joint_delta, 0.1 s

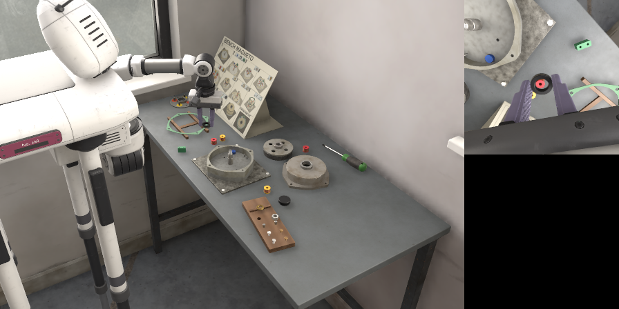R joints -86 106 77 120 70 93 92, 604 157 125, 0 1 -100, -78 62 1, 30. Torso joints 579. Base. Camera -118 -1211 1065, 42 70 -57, 85 -52 0

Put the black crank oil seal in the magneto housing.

R567516501520481483413472
